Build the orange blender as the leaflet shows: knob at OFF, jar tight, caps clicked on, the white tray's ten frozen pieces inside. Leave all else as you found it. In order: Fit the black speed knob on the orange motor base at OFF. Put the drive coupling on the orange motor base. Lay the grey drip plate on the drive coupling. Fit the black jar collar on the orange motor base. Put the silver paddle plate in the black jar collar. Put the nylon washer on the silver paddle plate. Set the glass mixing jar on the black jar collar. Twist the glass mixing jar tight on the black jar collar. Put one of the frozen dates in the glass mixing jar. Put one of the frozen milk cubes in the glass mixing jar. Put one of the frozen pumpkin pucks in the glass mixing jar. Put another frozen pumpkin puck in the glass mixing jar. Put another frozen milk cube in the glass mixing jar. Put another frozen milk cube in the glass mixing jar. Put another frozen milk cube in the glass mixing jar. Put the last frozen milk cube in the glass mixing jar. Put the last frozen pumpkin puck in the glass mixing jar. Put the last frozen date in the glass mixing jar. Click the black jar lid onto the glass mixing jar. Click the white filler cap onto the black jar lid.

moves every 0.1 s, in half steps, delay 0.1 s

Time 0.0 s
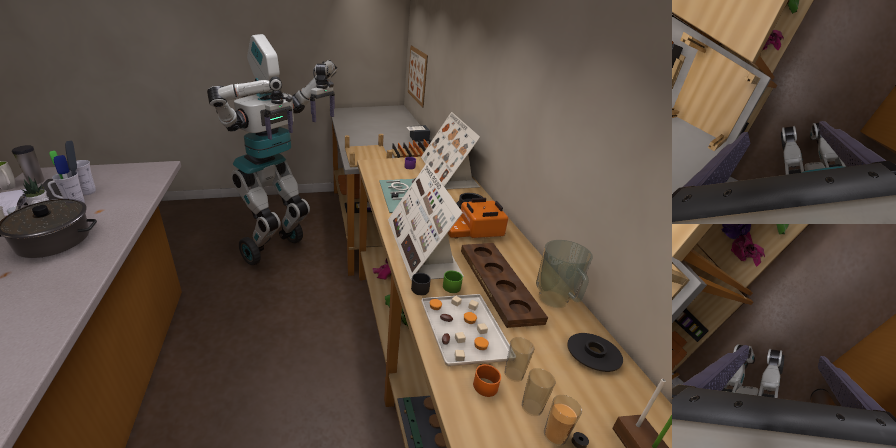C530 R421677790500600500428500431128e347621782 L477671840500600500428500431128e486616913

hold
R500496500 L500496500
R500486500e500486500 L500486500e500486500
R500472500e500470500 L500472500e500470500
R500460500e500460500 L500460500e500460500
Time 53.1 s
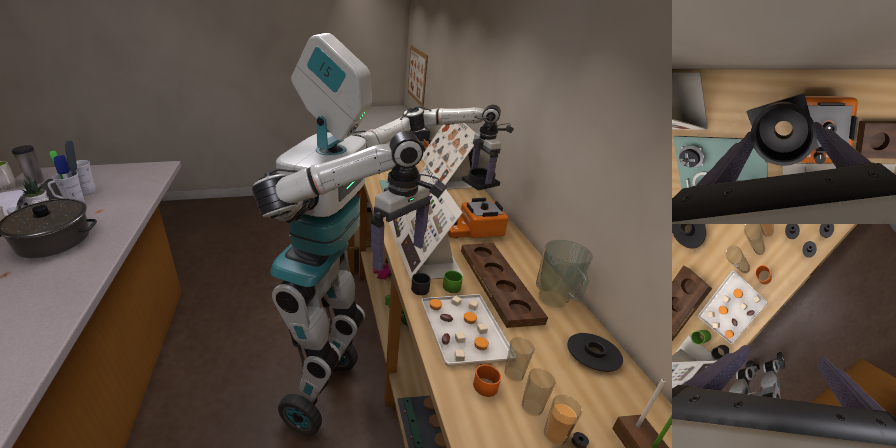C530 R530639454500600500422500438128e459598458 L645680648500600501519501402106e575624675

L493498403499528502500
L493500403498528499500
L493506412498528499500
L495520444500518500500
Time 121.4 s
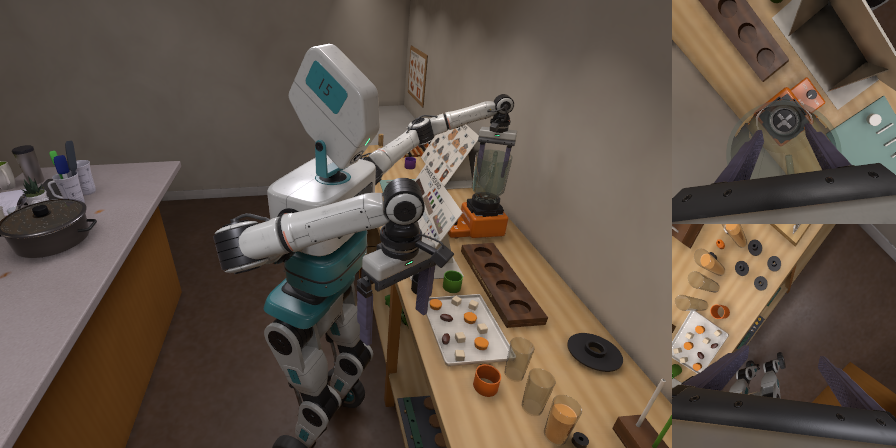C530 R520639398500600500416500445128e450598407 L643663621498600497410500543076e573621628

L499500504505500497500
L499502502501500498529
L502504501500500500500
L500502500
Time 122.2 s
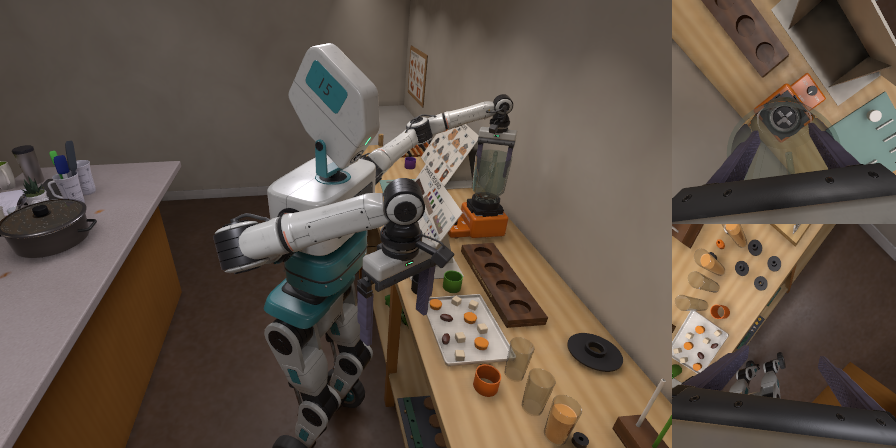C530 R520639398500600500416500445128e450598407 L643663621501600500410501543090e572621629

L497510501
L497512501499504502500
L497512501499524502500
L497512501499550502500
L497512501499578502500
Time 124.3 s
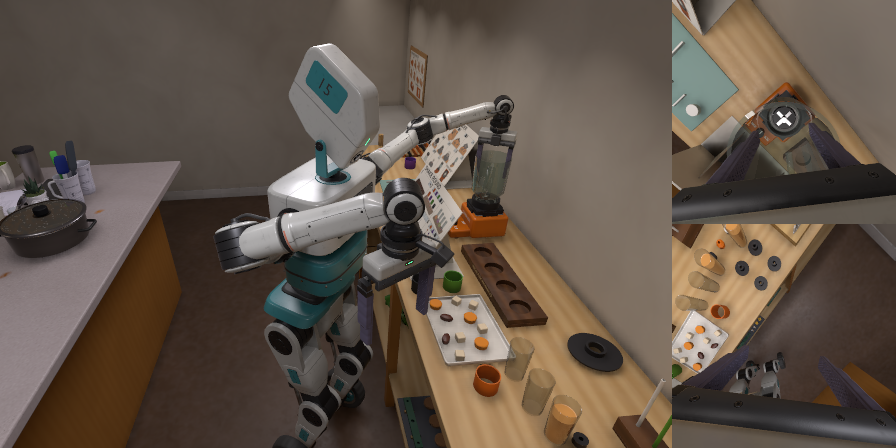C530 R520639398500600500416500445128e450598407 L643664622499600500588501452091e573621629

L496506499500604500500
L496506499500588500500
L496504499498566499500
L496504499498536499500
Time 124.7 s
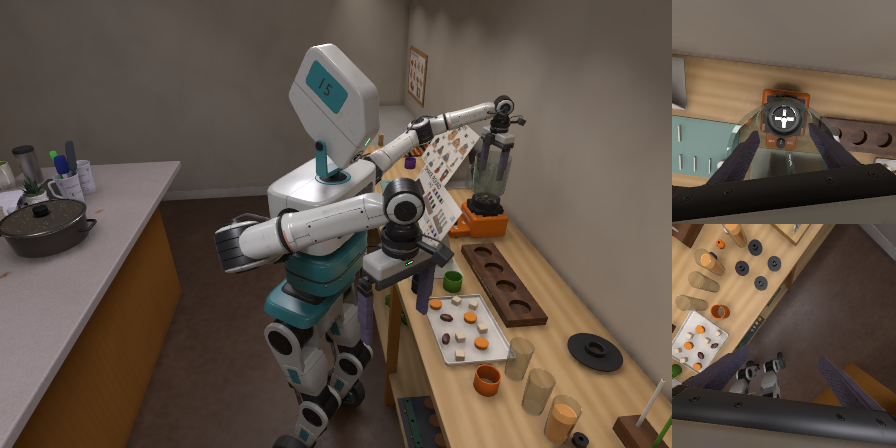C530 R520639398500600500416500445128e450598407 L643664622499600500527501404091e573621629

hold
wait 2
L496498499498500499486
L496492499
L496488499
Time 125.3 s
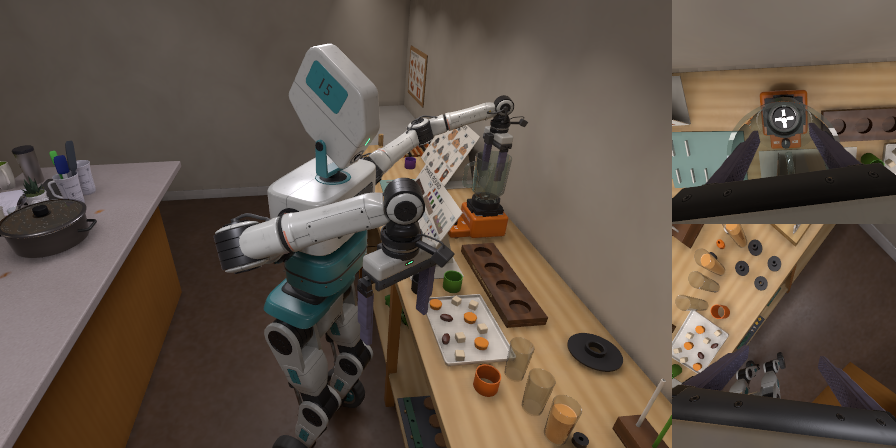C530 R520639398500600500416500445128e450598407 L643664622499600500517501401091e573622629

L496488499498496499500
L496488499498476499500
L498494499500450500500e498494499
L500502500502424501500
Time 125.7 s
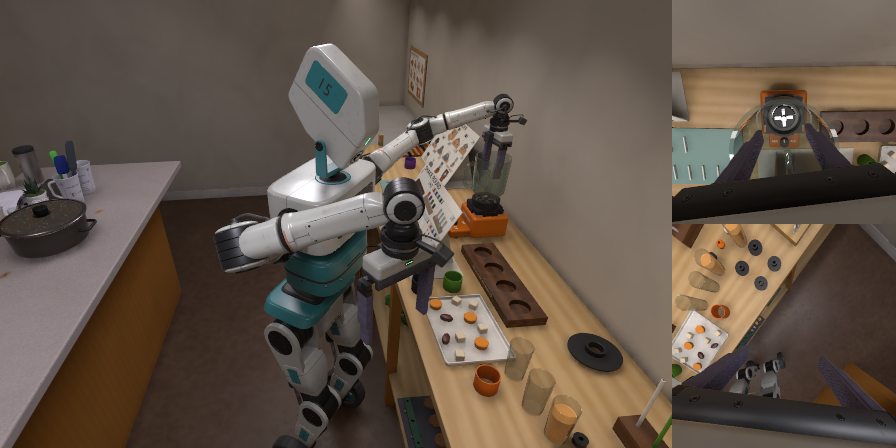C530 R520639398500600500416500445128e450598407 L643663621500600500524500403077e573621629

L500502500500406500500
L500500500500398500500
L500500500500396500500e498496499
L500500500500396500500
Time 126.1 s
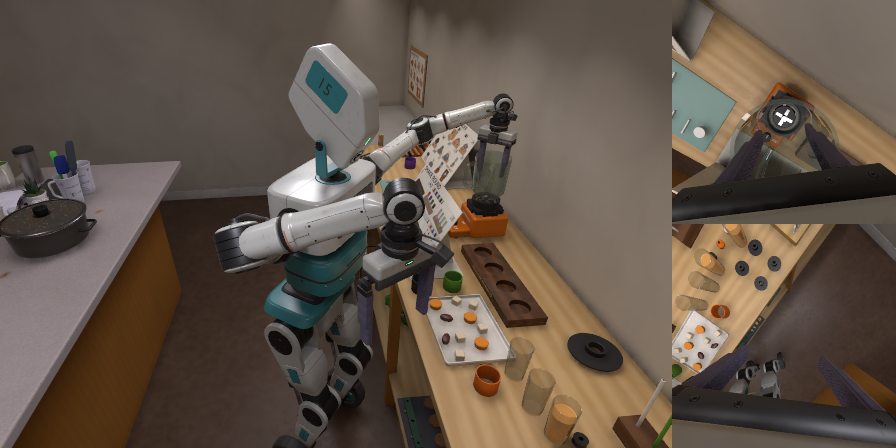C530 R520639398500600500416500445128e450598407 L643663621500600500579500438077e573621629

L500500500500398500500
L500500500500398500500
L500500500500396500500
L500500500500396500500
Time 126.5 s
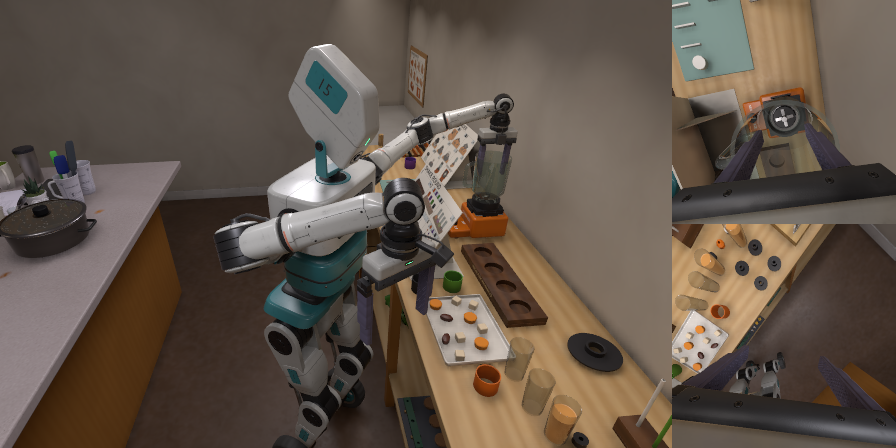C530 R520639398500600500416500445128e450598407 L643663621500600500599500512077e573621629

L500500500500396500500e497496501
L500500500500396500500
L500500500501396498500
L500502500500396500500
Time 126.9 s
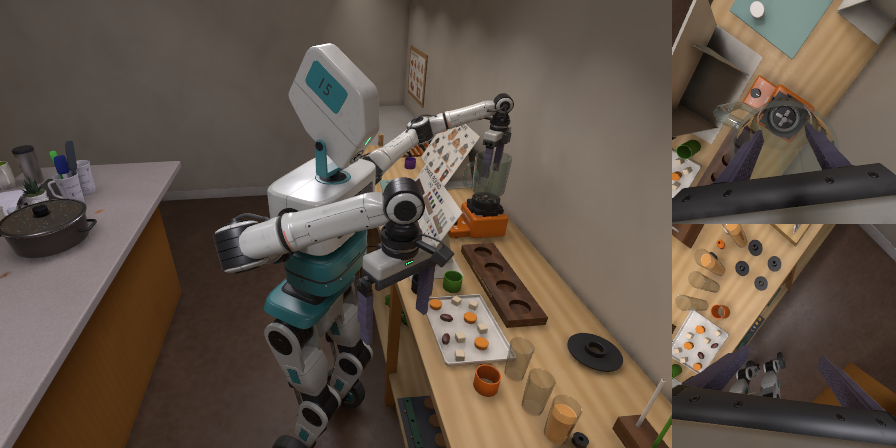C530 R520639398500600500416500445128e450598407 L643663621500600500562500579077e573620629

L500500500500396500500
L500500500500396500500e500496500
L500500500500396500500
L500500500500396500500
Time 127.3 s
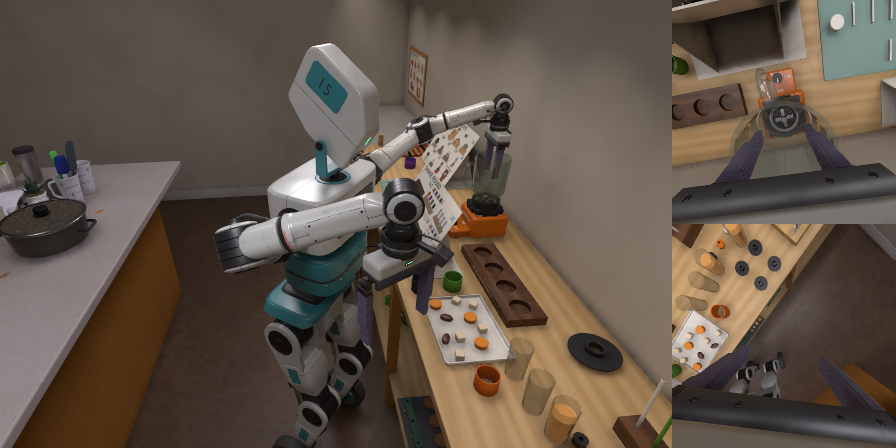C530 R520639398500600500416500445128e450598407 L643663621500600500497500600077e573621629

L500500500500396500500
L500500500500396500500
L500500500500396500500e496494501
L500500500500398500500
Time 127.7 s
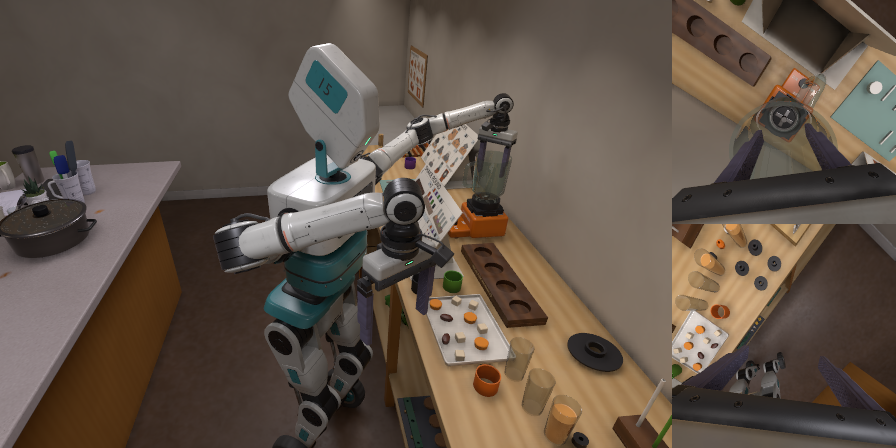C530 R520639398500600500416500445128e450598407 L643663621500600500421500561077e573621629

L500500500500398500500
L499502502500396500500
L500500500500398500500
L498500499500416500500
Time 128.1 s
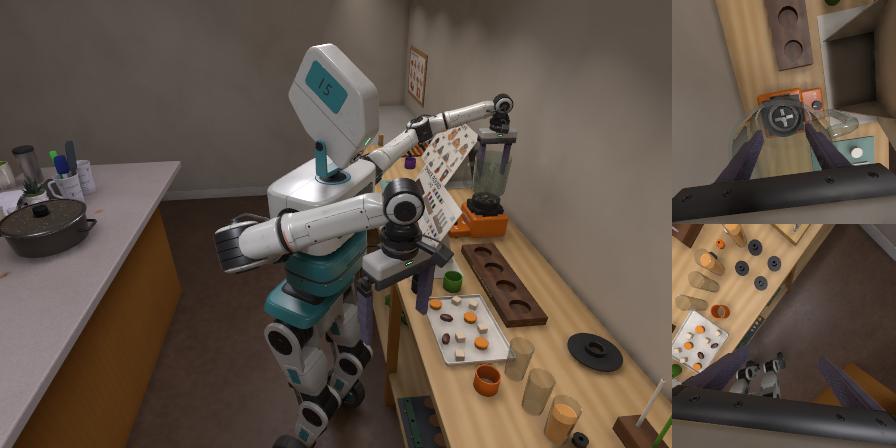C530 R520639398500600500416500445128e450598407 L643663622500600500400500497077e572621629

L500500500500438500528
L500502500499466502500
L500502500500488500500
L500504500
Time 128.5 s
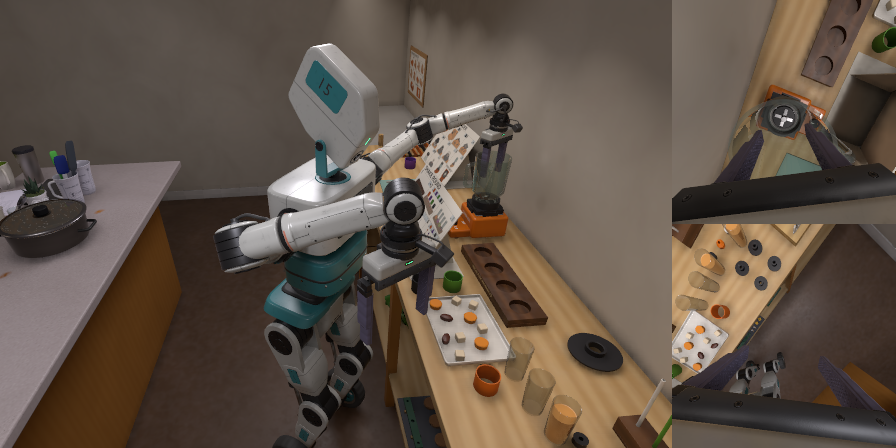C530 R520639398500600500416500445128e450598407 L643663622500600500418500443077e573621629

L500504500
L498506499
L498508499500506500500
L498508499500526500500
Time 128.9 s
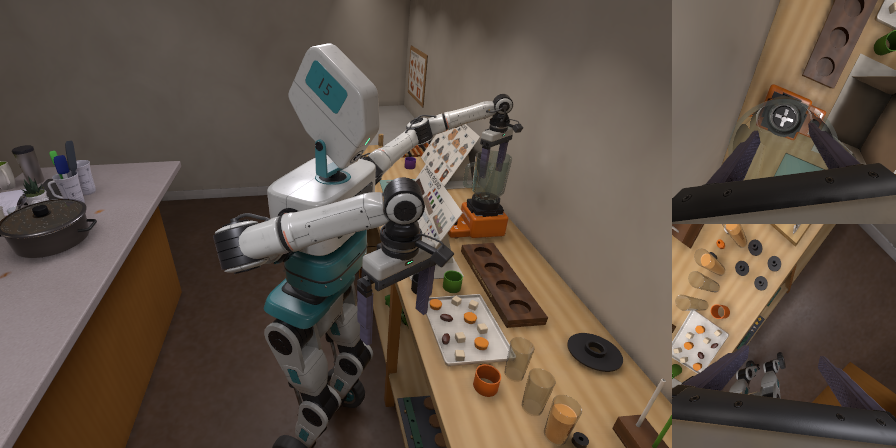C530 R520639398500600500416500445128e450598407 L643663622500600500419500442090e573621629

L498508499500552500500
L498508499500580500500e499500504
L498508499502598501500e497498503
L496508499502608501500e499502504
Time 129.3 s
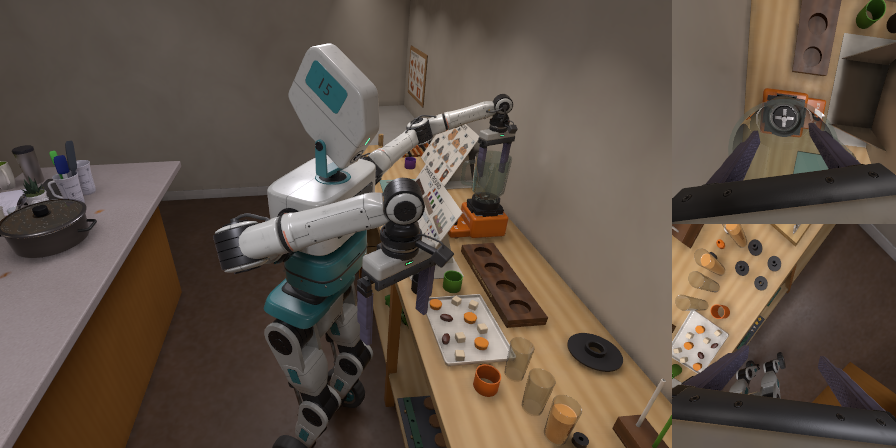C530 R520639398500600500416500445128e450598407 L643663622500600500403500475090e573621629

L496506499502610501500e499506504
L496506499502610501500
L496506499502608501500
L496506499502608501500
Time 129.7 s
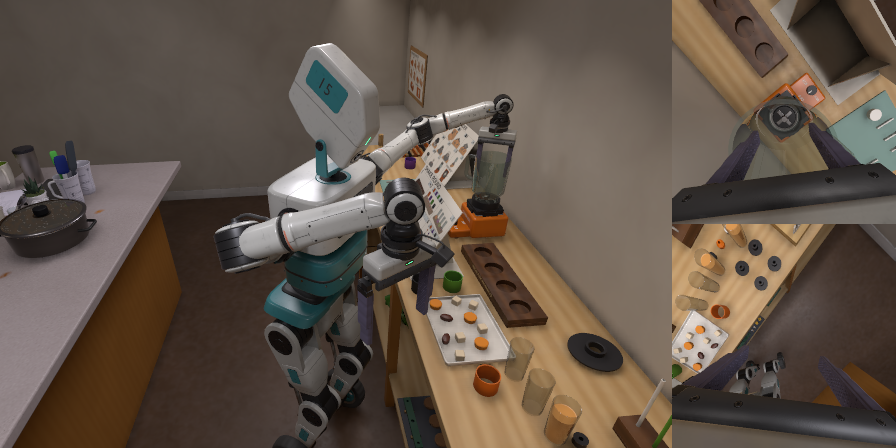C530 R520639398500600500416500445128e450598407 L643663622500600500415500553090e573621629

L496506499500610500500e494502504
L494506498500610500500
L494504498501608498500
L494504500501608498500
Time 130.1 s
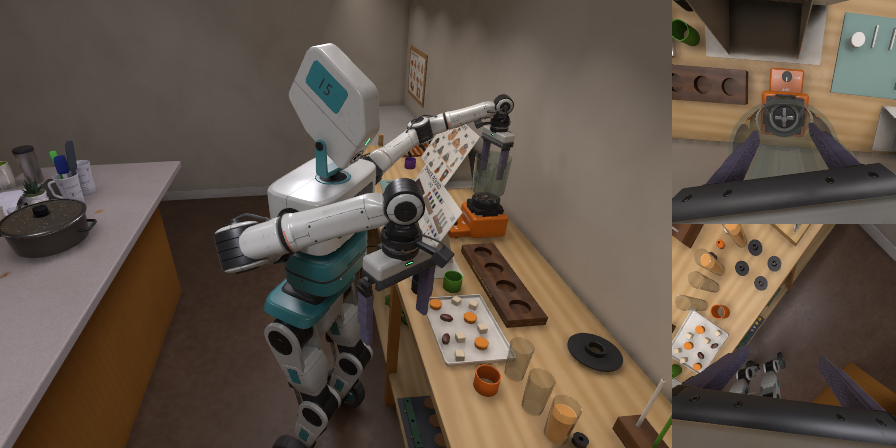C530 R520639398500600500416500445128e450598407 L644664621500600500481500598091e573621629

L496504501501608498500
L496504501501608498500e494502506
L496504501501608498500
L496502501501608498500
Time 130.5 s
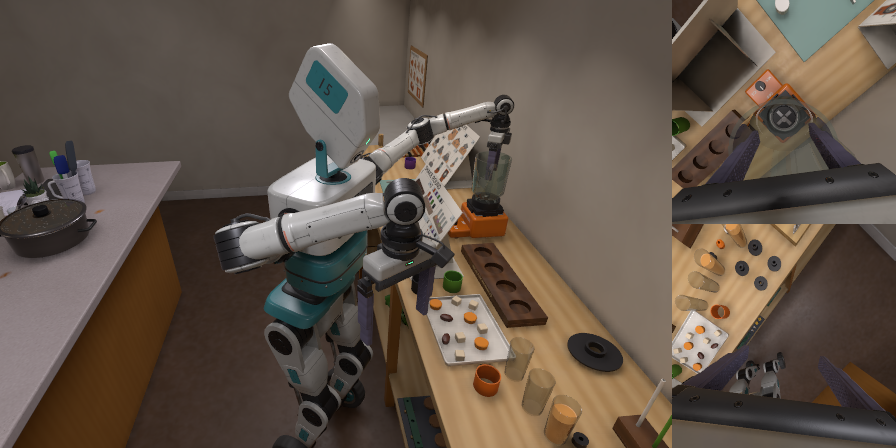C530 R520639398500600500416500445128e450598407 L643664621500600500550500587091e573621629

L496502501500610500500
L495502503500610500500
L495502503498608499500
L497502503498608499500e494498504
